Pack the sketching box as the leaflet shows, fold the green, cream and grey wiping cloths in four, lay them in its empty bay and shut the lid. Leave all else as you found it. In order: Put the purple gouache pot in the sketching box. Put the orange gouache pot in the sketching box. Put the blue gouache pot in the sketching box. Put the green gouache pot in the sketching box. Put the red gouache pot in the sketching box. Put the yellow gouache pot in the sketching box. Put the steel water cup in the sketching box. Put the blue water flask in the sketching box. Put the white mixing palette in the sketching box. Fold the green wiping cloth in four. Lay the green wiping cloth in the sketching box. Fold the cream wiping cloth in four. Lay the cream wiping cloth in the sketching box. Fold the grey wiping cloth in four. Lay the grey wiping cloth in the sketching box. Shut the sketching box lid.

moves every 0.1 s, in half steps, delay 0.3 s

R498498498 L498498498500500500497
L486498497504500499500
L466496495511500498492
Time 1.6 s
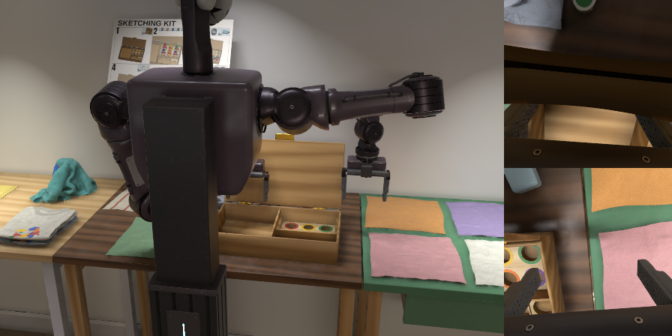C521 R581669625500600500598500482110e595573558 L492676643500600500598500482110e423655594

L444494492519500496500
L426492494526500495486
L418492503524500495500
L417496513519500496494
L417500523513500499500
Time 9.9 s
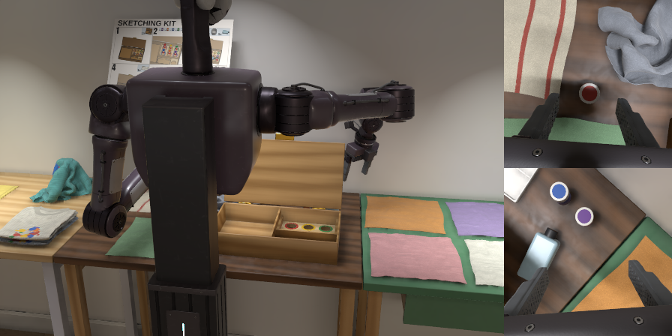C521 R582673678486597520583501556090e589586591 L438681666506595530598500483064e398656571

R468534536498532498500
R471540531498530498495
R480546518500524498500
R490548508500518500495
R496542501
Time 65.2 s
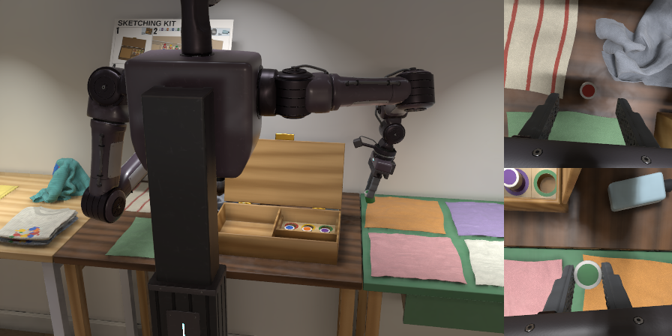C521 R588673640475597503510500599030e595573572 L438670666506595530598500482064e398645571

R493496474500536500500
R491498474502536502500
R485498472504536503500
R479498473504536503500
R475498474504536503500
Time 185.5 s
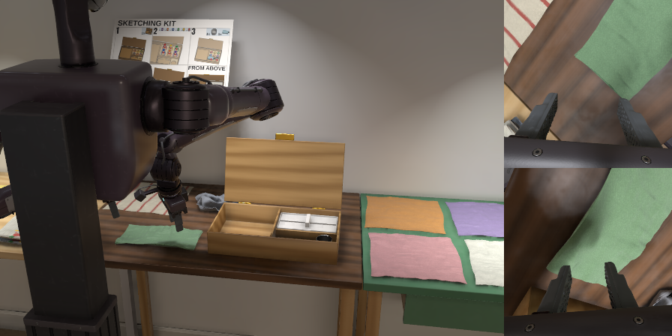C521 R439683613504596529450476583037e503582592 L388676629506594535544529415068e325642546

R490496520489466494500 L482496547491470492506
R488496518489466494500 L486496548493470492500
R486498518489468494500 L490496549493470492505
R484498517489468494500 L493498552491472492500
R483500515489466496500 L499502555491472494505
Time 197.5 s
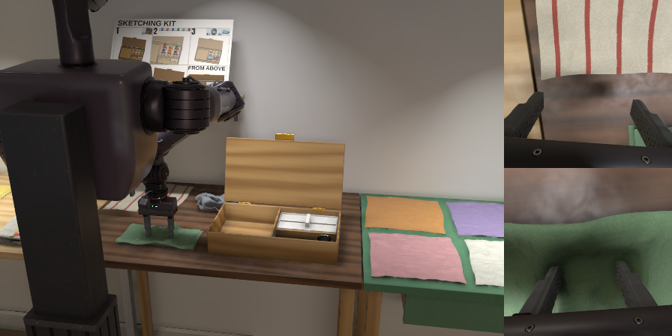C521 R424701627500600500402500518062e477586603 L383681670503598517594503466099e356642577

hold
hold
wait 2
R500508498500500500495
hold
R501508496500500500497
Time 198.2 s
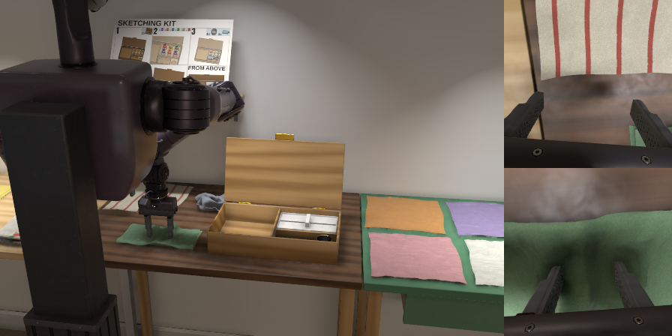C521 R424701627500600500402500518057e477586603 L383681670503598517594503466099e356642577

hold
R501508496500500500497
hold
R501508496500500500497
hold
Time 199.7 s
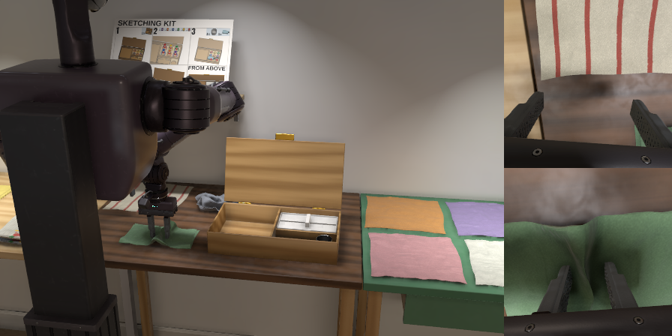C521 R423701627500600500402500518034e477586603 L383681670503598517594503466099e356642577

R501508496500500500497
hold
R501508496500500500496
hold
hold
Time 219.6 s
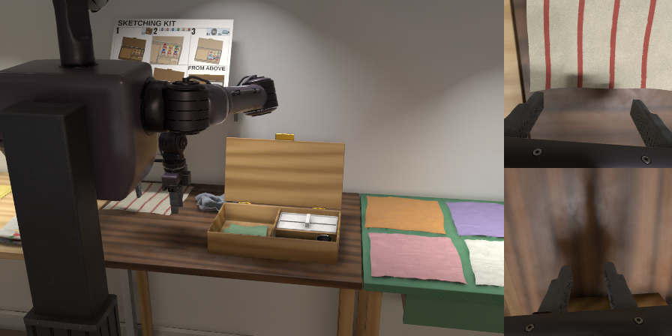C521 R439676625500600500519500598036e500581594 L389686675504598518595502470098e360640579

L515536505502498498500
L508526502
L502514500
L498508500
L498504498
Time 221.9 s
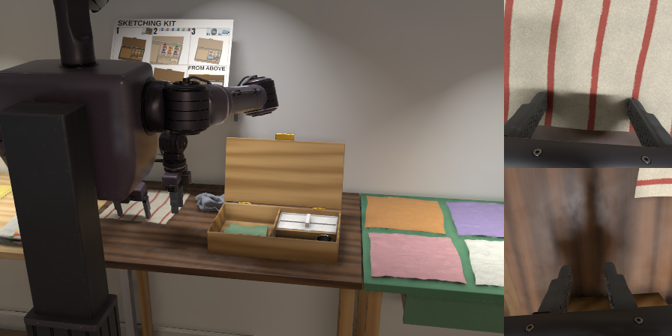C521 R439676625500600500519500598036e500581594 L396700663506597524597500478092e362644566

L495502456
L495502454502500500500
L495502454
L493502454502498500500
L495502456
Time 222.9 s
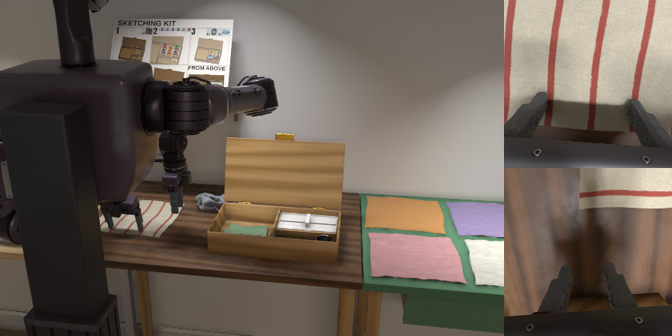C521 R439676625500600500519500598036e500581594 L394700640506596528598500479092e350646546

L495502464
L496502471500498500500
L496502479
L499502487
hold
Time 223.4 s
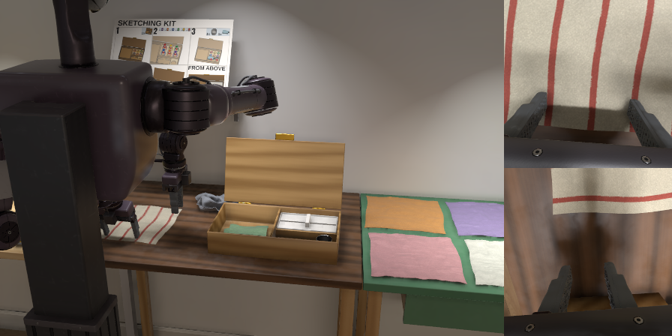C521 R439676625500600500519500598036e500581594 L393700629506595530598500480092e344645538

hold
R495500503 L499488496500502500496
R490502508 L498472498500504502494
R485504513 L494462507499514506494
R484506519 L490464516498526510500
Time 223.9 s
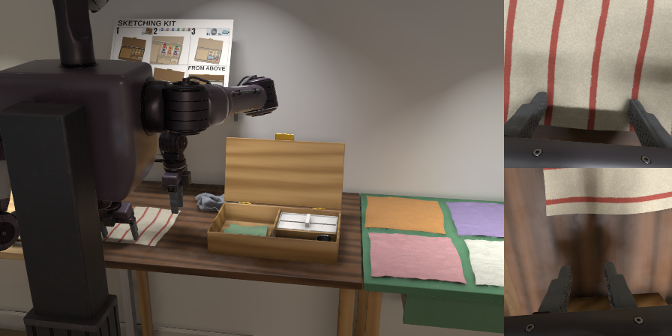C521 R439676625500600500519500598036e500581594 L393700627506595530598500480092e343645536

R481508521 L487468522496532509500
R482508519 L484476525496532509494
R482508517 L486484526496532509500
R482508517 L487492522496532509500
R482510517 L486494519496532507500
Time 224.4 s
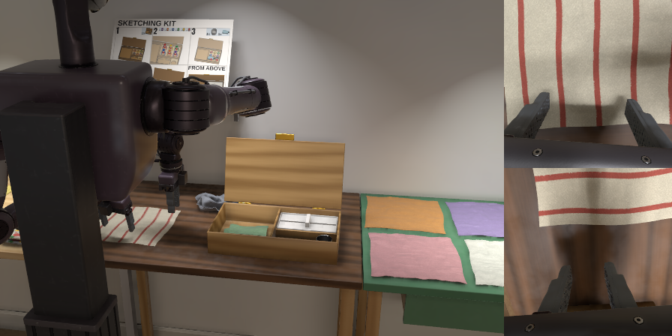C521 R435678629500600500519500598036e495582597 L391692630505596527593505464086e337645544

R482510517 L486496519497532505494
R480510516 L486496519497530505500
R480510516 L486496519496530507494
R482510517 L484496519494532507500
R482510517 L486498519494532507494
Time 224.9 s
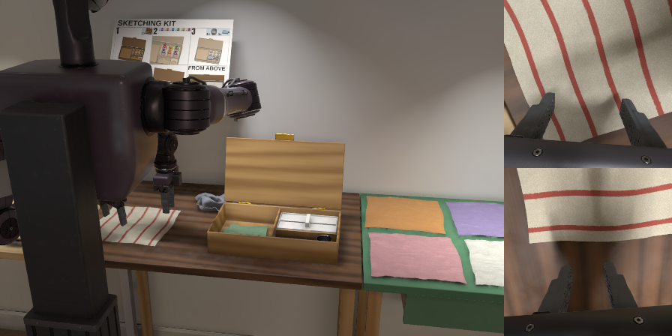C521 R430681635500600500519500598036e489584600 L387689637506597522577510437073e342646546

R482510517 L486498518496532507500
R481510514 L486496518497532505494
R481510514 L486496518497532505500
R483512515 L488498518496532507494
R483516513 L490498518496532507500
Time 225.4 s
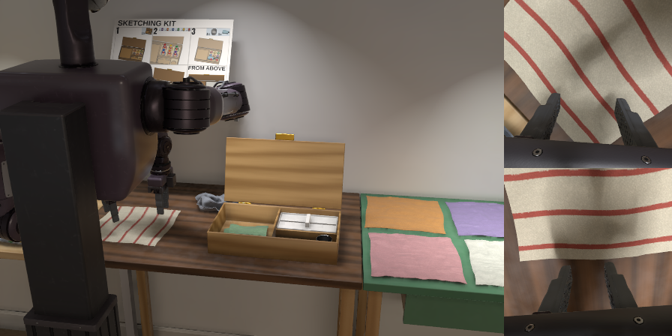C521 R425684640500600500518500598036e481586602 L383689642505599516553511416061e347647550

R483518513 L490498516494530507494
R488520510 L493498515494530507500
R491522504 L495500515495532505495
R494524501 L495506515495532503500
R494526499e480506500 L497510516493532503500
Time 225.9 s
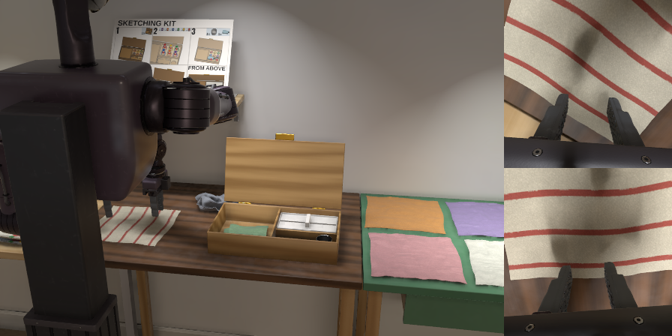C521 R419688644500600500519500598036e473589603 L380689648503599510524509403043e351646556

R498526498e480510500 L497518514491532504500
R498524500 L498526510493530505500
R500524498 L499532506496522501500
R500520498 L500534500498512502497
R501514496 L500530498
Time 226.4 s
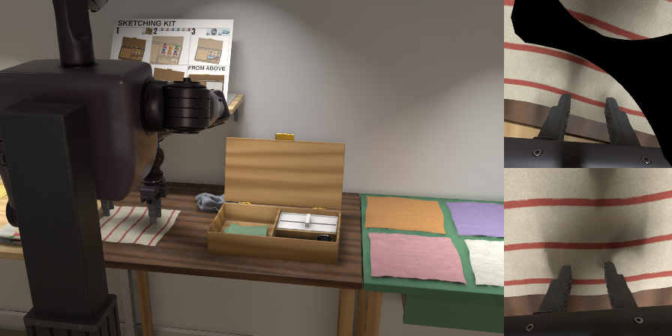C521 R417695645500600500518500598036e468592603 L378692652501600503493503400038e354645563

R501506496 L500522498500502500500
R500504498 L500512498
R500504498 L500506498
L500502498
hold
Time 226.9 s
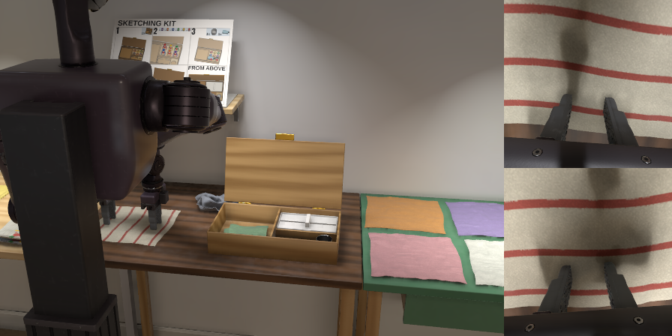C521 R417701645500600500519500598036e466595602 L378700654500600500481500402035e354645566

hold
R502502498500500500490 L500502498500498500494
hold
L500502498500500500494
hold
L500502498500500500497
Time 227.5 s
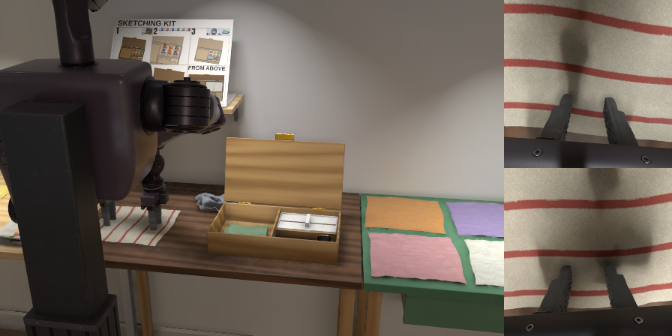C521 R417701645500600500518500598036e465595602 L378701654500600500482500402035e354645566

hold
hold
hold
hold
hold
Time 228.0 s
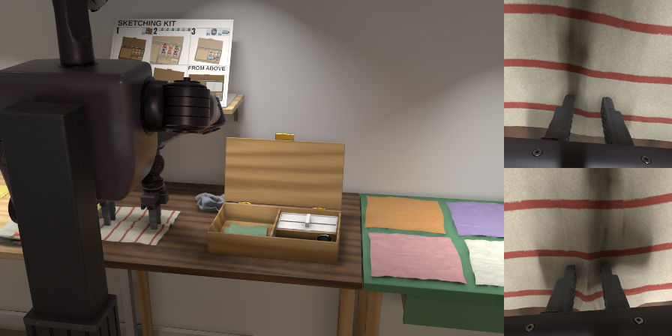C521 R417701645500600500518500598026e465595602 L378701654500600500482500402028e354645566

R503502496500500500490 L500502498500500500494
R501502496500500500490 L501502496
L501502496500500500497
hold
hold
hold
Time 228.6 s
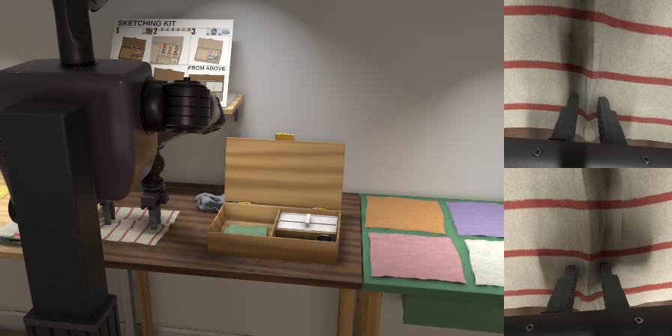C521 R417701645500600500518500598026e465595602 L378701654500600500482500402018e354645566

R503502496500500500493 L500502498500500500494
hold
R502504498 L500502498500500500497
hold
hold
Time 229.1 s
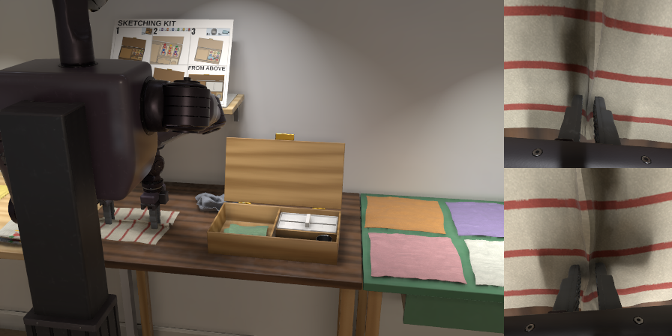C521 R417701645500600500518500598017e465595602 L378701654500600500481500402012e354645566

hold
R503504496500500500495 L500502498500498500497
R503504496500500500495
L501502496500500500497
hold
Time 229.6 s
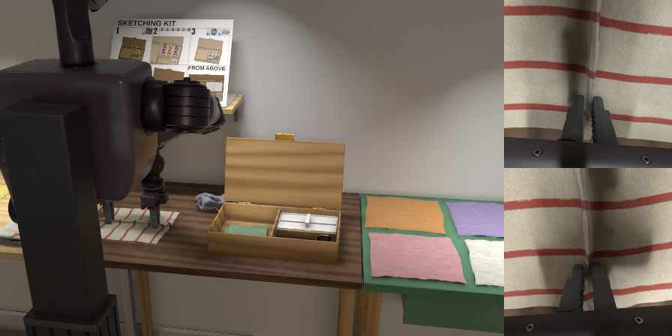C521 R417701645500600500518500598003e465595602 L378701654500600500482500402003e354645566

hold
L501502496500500500504
hold
hold
hold
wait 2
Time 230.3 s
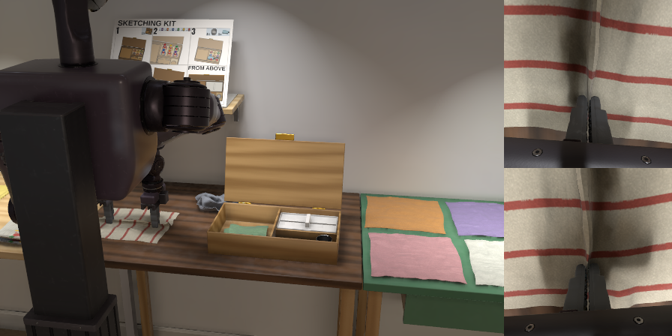C521 R417701645500600500518500598002e465595602 L378701653500600500482500402002e354645566

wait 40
L500502498
hold
hold
R502492498 L500492498
R502482498502500498500 L500480500502500500500
R504468503504500499500 L502466502504500501500
R504458503504500499500 L502458502504500499500
R503454505506500499500 L503456505506500499500
R505456507506500499500 L504456509506500499500
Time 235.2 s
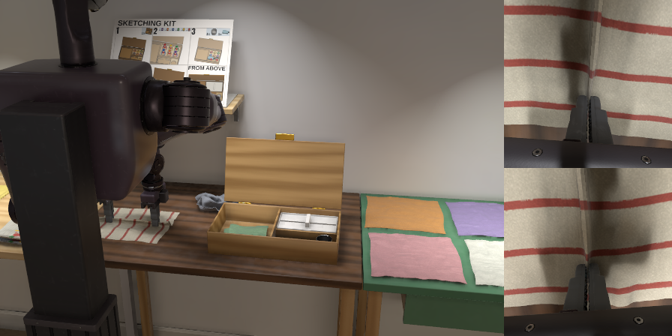C521 R417699646500600501518499598002e466594602 L378699654500600501482501402002e354645565

R510460510504500499500 L510458512506500499500
R517464516506500499500 L518464514506500499500
R523470515506500499500 L525470516506500499500
R532474515504500499500 L531472517506500499500
R534476513504500499500 L536474516504500499500
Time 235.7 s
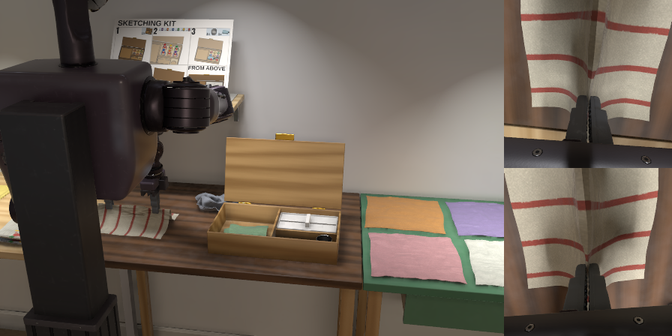C521 R418688648501600506518494598002e471588603 L379688656501600506482506402002e355645566

R536476514506500499500e525480499 L536476514504500499500
R534476511506500499500 L534476511506500499500
R532474511506500499500 L532474511509500498500
R523468505509500498500 L522468505509500498500
R513464497511500498500 L511464494511500498500
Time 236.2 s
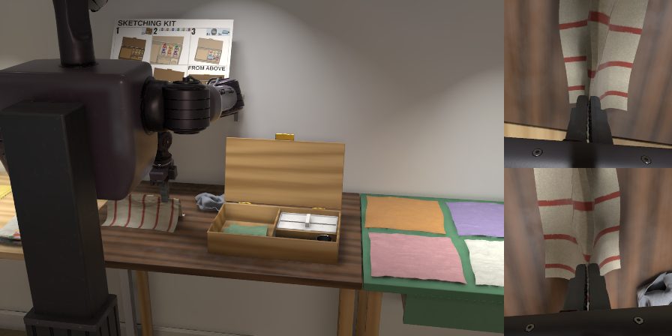C521 R425681652502599510518489598002e479583603 L386681661502599510482510402002e357644571

R503470486509500498500 L500470482511500498500
R498476479509500498500 L495478474509500498500
R496482479507500497500 L494484478
R497488483 L497490485502500498500
R498496491502500500500 L500496492502500500500
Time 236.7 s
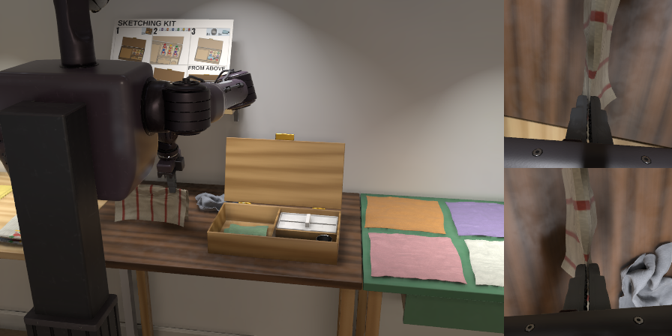C521 R432673654503598519518481597002e486578601 L392672661503598519482520404002e356644570

hold
hold
hold
hold
hold
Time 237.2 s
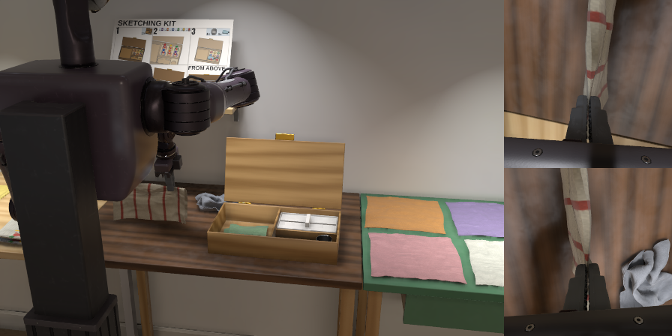C521 R431670651504597522517477596002e488577601 L392670658504597522482522404002e354645567

hold
R500498498
hold
L498498498
hold
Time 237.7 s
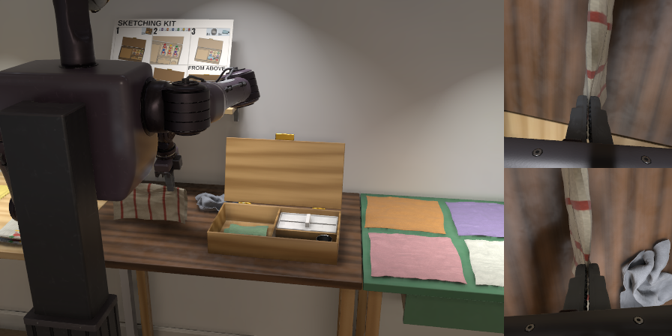C521 R431670651504597522517477596002e488577601 L392670658504597522482522404002e354645567

hold
hold
hold
hold
hold
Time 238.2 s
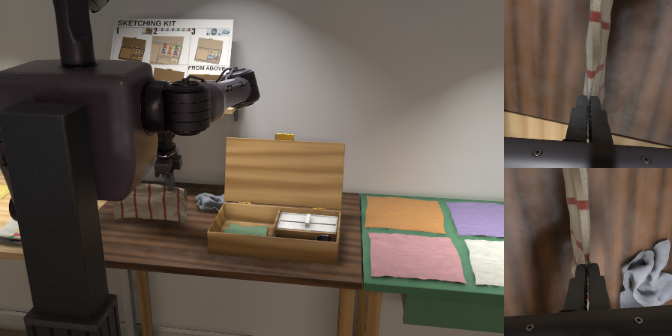C521 R431670651504597522517477596002e488577601 L392670658504597522482522404002e354645567

hold
hold
hold
hold
hold
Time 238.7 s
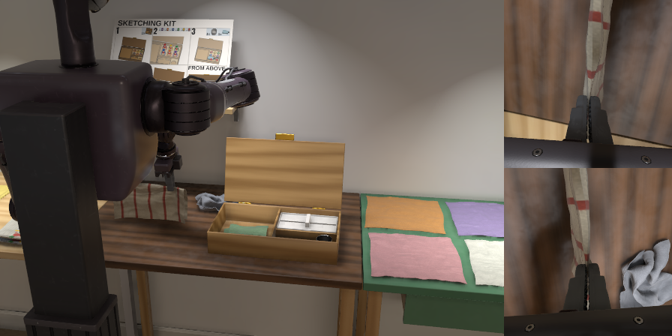C521 R431670651504597522517477596002e489577601 L392670658504597522482522404002e354645567

hold
hold
hold
R500506492 L500506492502500500500
R497514485502500498500 L499514485504500499500
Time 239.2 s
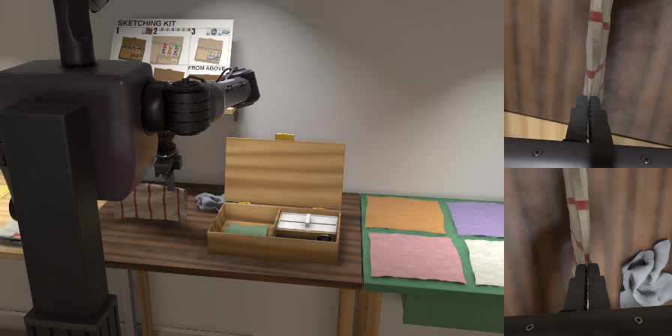C521 R431670651504597522517477596002e489577601 L392670658504597522482522404002e354645567

R496522479506500499500 L496520479504500499500
R496524472508500500500 L494526472506500499500
R496524469507500497500 L494526470509500498500
R494522468507500497500 L494524468507500497500
R493522468508500500500e498512498 L494520468506500499500
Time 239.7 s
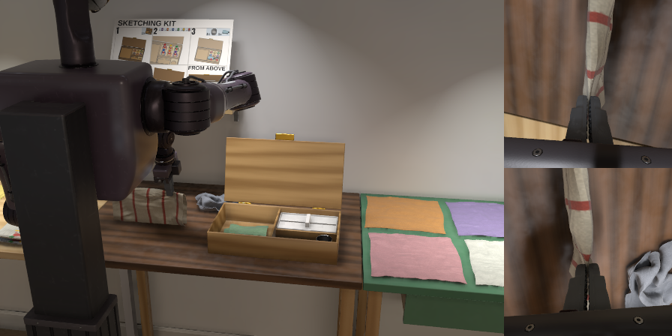C521 R431674647504597525517475595002e489579600 L391674655504597525482525405002e352646563

R494522468508500500500e500508498 L495520466508500500500
R494520468509500498500 L494522468509500498500
R495520466509500498500 L494522468509500498500
R495520466511500498500 L493520468511500498500
R494522468511500498500 L495520466511500498500
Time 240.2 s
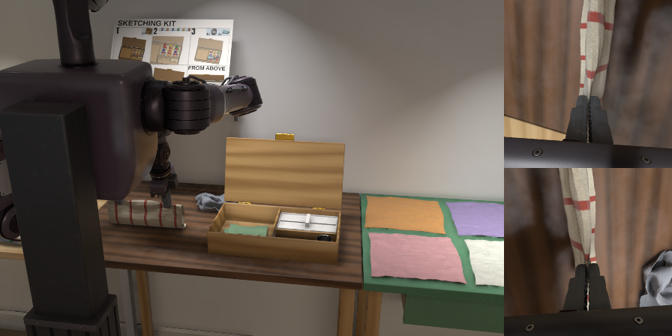C521 R429681639506595532517468593002e490582600 L390680646506595532483532407002e342646553

R493522468511500498500 L495522466511500498500e454488478
R494520468511500498500 L494522468511500498500e452486484
R497520467511500498500 L494520468511500498500e444480494
R496522469511500498500 L494520470511500498500e442476504
R494522468511500498500 L494522468511500498500e445474507
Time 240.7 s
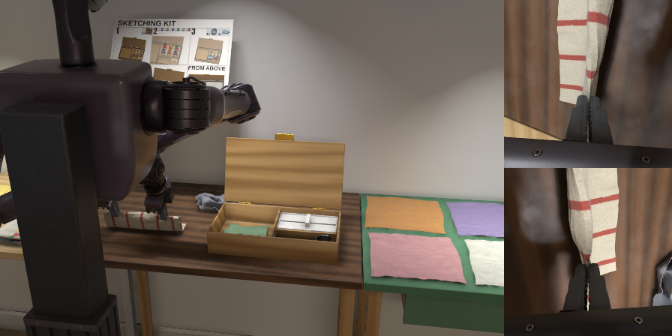C521 R427687630507591541516458589002e489587599 L388687638507591540483541410002e328643546

R494520468511500498500 L496520469513500499500e451474510
R495520466511500498500 L494520468513500499500e459476512
R495518466511500498500 L495518466511500498500e465480511
R496516471511500498500 L496516469509500498500
R498514473509500498500 L496514472506500499500
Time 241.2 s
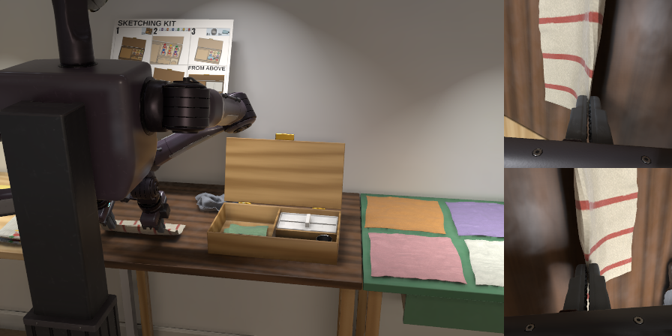C521 R426693622509586550515449585002e485593599 L386693629509586550484551415002e313636546

R496510479506500499500 L496510479506500499500
R499506484 L497506485
R500502490 L500502490502500500500
hold
hold
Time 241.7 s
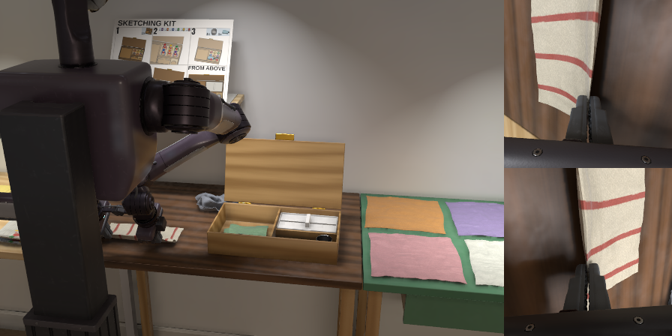C521 R424697616510582556515443581002e482600597 L385697623510582556485557419002e306632548

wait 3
R502500498 L502500498
L504500499
hold
R502498498
hold
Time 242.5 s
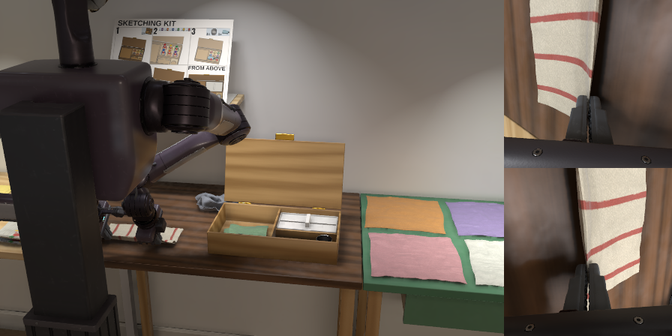C521 R424697615510582556515443581002e481601597 L385697622510582556485557419002e306632548

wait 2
R499500494502500500518 L501498494500500500518
R500500492e492502498 L500498492
R498498489e494502501 L500498490
R499496487e496504499 L499498487
R499498485 L499498485
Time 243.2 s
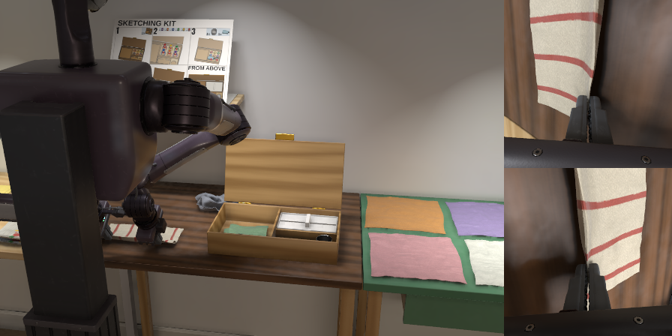C521 R425698614510582557515443581002e482601597 L385697622510582556485557419002e306632548

R497496485 L499496484
R498490481496500499500 L498492481
R496484479490500500500 L497486477
R495472485482494498500 L496470472
R491460492476486497506 L494458472500500500509
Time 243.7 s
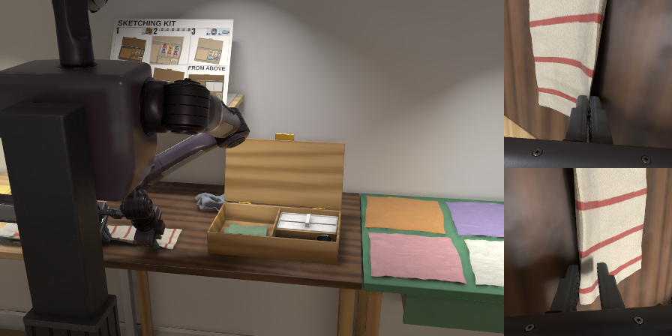C521 R424697611510582557515443580020e481603596 L385697619510582556485557419002e305631547

R490462498476480497500 L479458485496500501500
R490472500477478495510 L465462501491500502506
R489482506481476494500 L461466510487500501500
R490486510485474495515 L463468513487500501503
R491488512487472495500e505472507 L462470515489500502500
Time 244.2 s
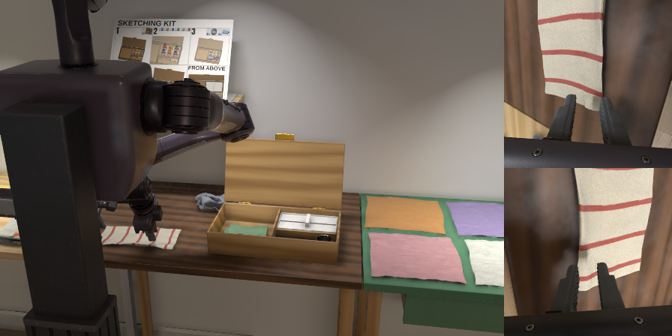C521 R422689608506591541504459591020e484599597 L381688613510583554485555418032e300627546

R491490514487472495504 L464472517491500502500
R492490517487472495500 L461478518493500503500
R492490521485472495504 L462482523493500503500
R491492523485472495500 L470488524493500503500
R492494521485470495504 L479492520
